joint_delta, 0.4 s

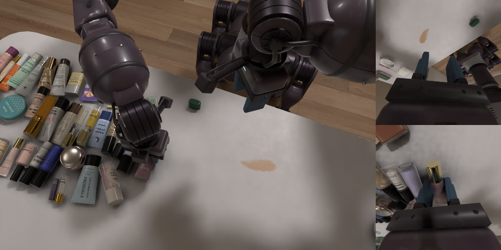R joints 90 49 -65 76 77 -85 41, 775 -175 770, -5 -1 -100, -8 100 0, 29. L joints 113 45 -68 97 92 -96 -157, 678 10 983, 0 1 -100, -81 -59 0, 40. Torso joints 117. Camera 1011 0 1423, -46 -15 -88, -34 94 2

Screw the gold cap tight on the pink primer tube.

R492490498484493511492515
